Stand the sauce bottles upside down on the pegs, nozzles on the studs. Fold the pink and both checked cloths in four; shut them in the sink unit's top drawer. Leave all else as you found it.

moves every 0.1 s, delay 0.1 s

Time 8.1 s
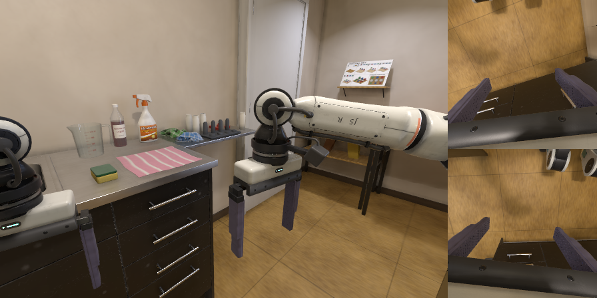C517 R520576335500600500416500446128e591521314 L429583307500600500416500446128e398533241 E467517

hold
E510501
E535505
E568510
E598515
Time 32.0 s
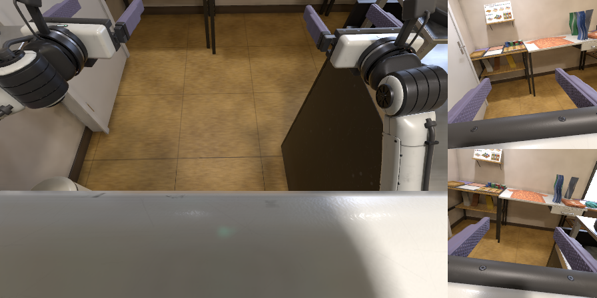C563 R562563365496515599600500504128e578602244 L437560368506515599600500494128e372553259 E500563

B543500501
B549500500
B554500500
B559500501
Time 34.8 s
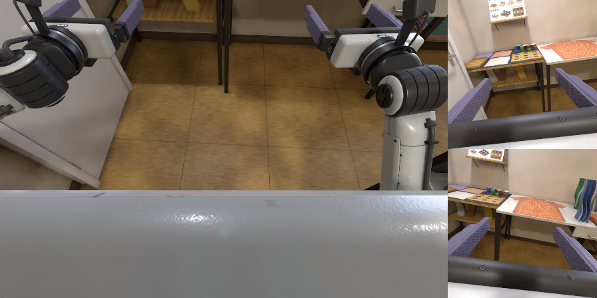C563 R561563365496515599600500504128e578602246 L437560368506515599600500494128e371553257 E500563

R499500501 L499500500 B510500549
B510501555
B511501560
R499500500 B512501564
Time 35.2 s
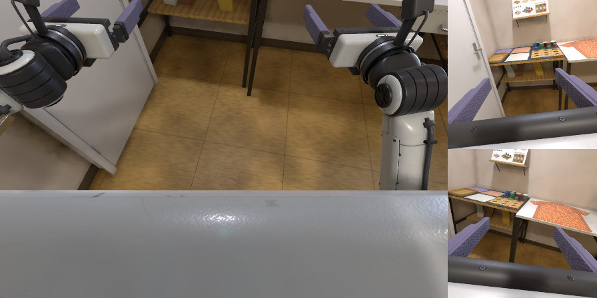C563 R561563365496515599600500504128e577602247 L437560368506515599600500494128e371553255 E500563

B513500568
L500500500 B514501572
B514501575
R499500500 L499501500 B515501577
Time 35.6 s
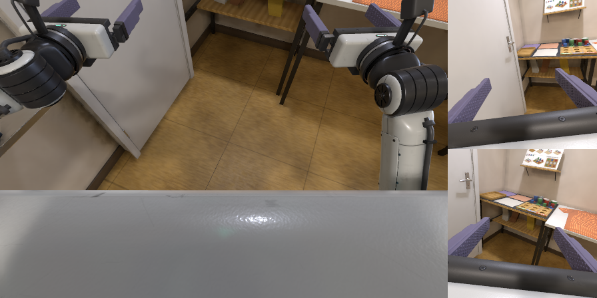C563 R561563365496515599600500504128e577602247 L437560368506515599600500494128e370553255 E500563

R499500500 B515501580
L500500500 B516501582
B516501582
B516501582
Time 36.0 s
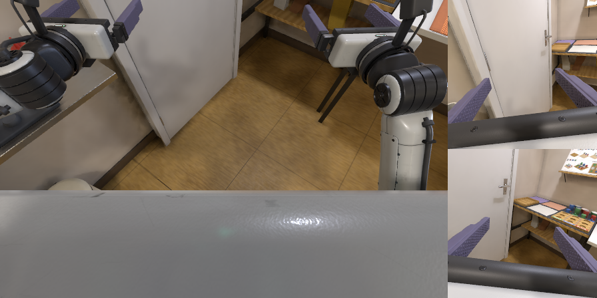C563 R561563366496515599600500504128e577602248 L437560368506515599600500494128e370552254 E500563

B515501583
B515502583
B516502581
B516501579
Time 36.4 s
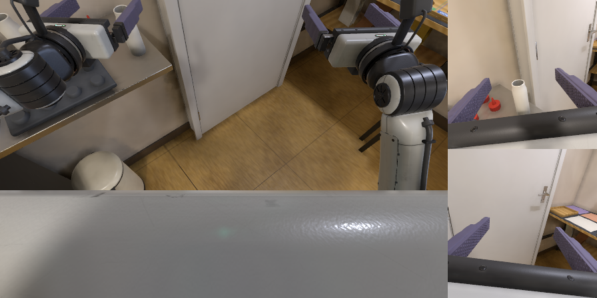C563 R561563366496515599600500504128e577602248 L437560368506515599600500494128e370552255 E500563

B515501577
B514501575
B513501572
B512501568
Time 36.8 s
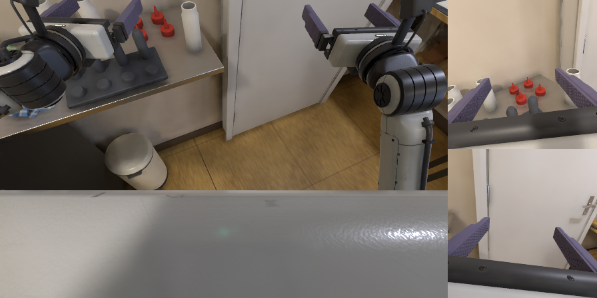C563 R561563366496515599600500504128e577602247 L437560368506515599600500494128e371552255 E500563

B512500563
B511500558
R501500500 B510500554
B510501549
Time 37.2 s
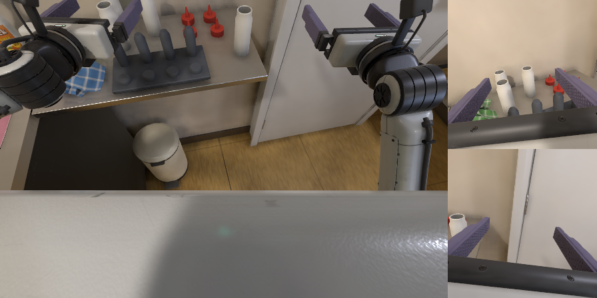C563 R561563366496515599600500504128e577602246 L437560368506515599600500494128e371552255 E500563

L500500500 B509501543
L501500501 B507500537
R501500499 B505500531
B505500525
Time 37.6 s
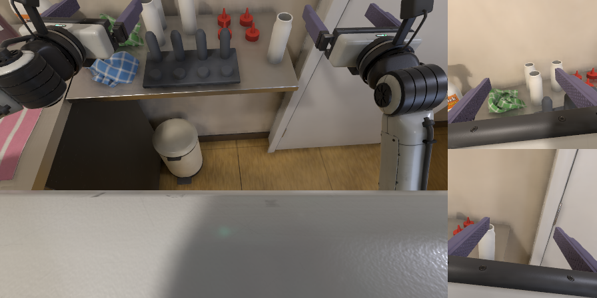C563 R561563366496515599600500504128e578602245 L437560368506515599600500494128e372553257 E500563

B504500518
R501500500 L501501501 B502500511
hold
hold
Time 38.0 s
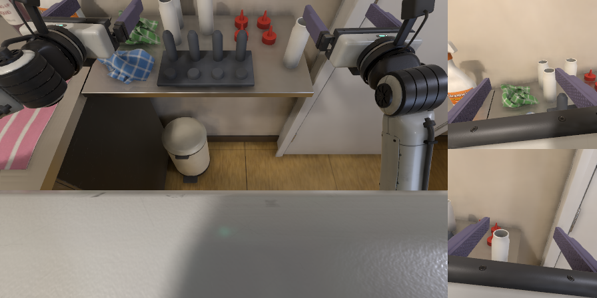C563 R562563365496515599600500504128e579602244 L437560368506515599600500494128e372553258 E500563

hold
hold
hold
E500499
E500484
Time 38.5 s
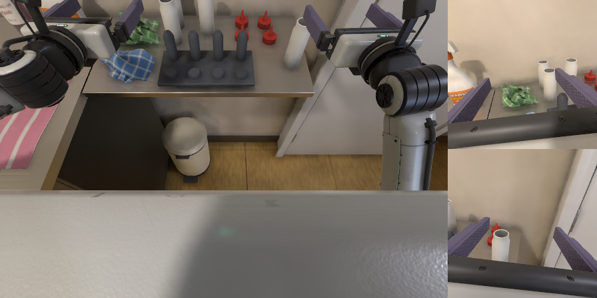C563 R562563365496515599600500504128e579602244 L437560368506515599600500494128e372553258 E500563

E500456
E500427
E500411
E500418
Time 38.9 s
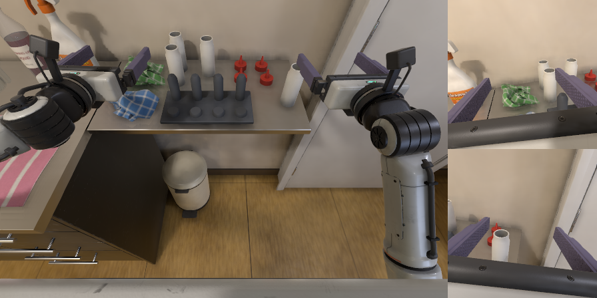C546 R562569360496515599600500504128e579609239 L437567363506515599600500494128e372559253 E500545

E500444
hold
hold
hold
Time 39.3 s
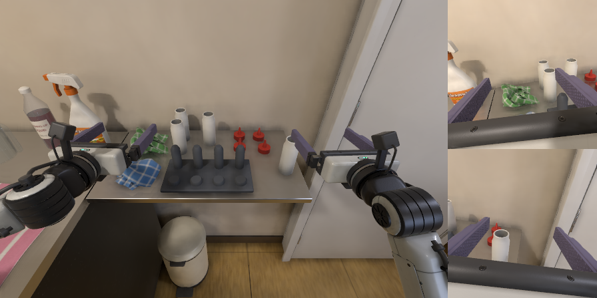C537 R562573359496515599600500504128e579612237 L437570361506515599600500494128e372563252 E500537

hold
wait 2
R499499499499500501500e504499501 L501500499499500500500
R498498497498500502500e508497503 L503500498497500500495
R497497495497500504500e512495506 L505500496494500500500
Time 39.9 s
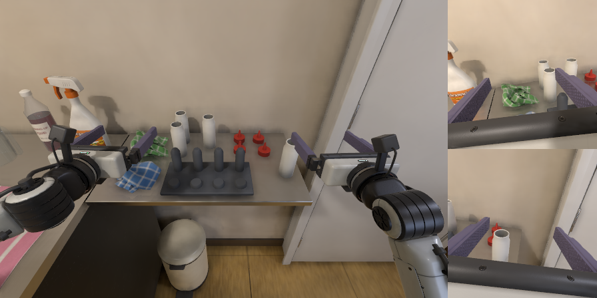C537 R561572358496516599600501504128e580612238 L438570361506516599600500494128e372562252 E500537

R496495494495499507496e515493510 L507500494492499500489
R495493492493499509500e515491515 L509500491489499501500
R493492489491499511493e514489518 L511500489486500501492
R491491487490499513500e513487521 L513499488485500500500
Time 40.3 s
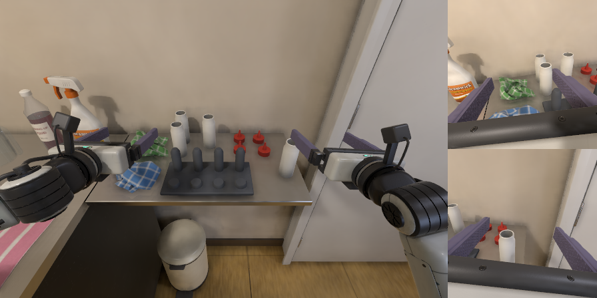C537 R559570355493523597599513504121e586608243 L441570358505530595600500495109e374559257 E500537

R490490487489499513500e511486523 L515500486483499501493
R491490486489499513500e503487525 L515500485482499501500
R491490486489499514495 L515499486483499501492
R490489486489499514500 L515499485483500501500
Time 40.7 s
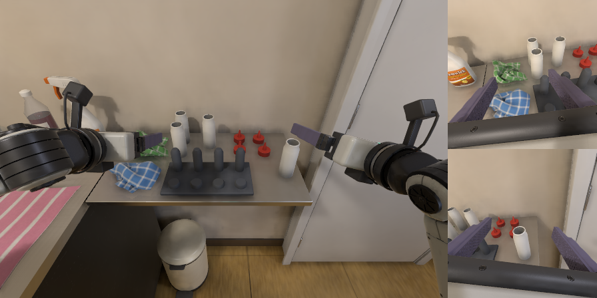C537 R555565349485536592594534502116e588603253 L447570352503553585600499496094e380555268 E500537

R490489486489499514497 L514500484482500500493
R490489486489499513500 L514499484482499500500
R489489485489499513500e495485524 L515499484483499501494
R489489485489499514500e502482521 L514499485484499501500
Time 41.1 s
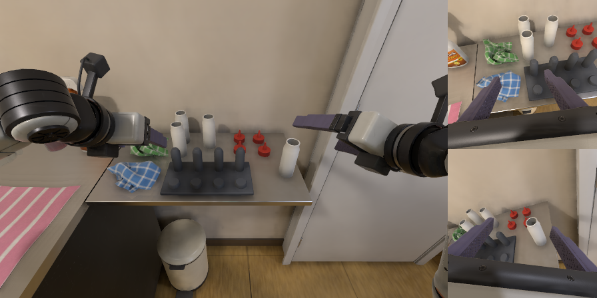C537 R551560342475547585585553496113e585598264 L454569345502573568600499497081e389550278 E500537

R490488486489499514495e505482519 L512498487485499500496e517484516
R490488486489499513500e506482517 L510498489488500500500e512483511
R490488485489499513497e506483515 L508499491491500501500e509486508
R490488485489499514500e505484513 L506499494494500500500e506489505
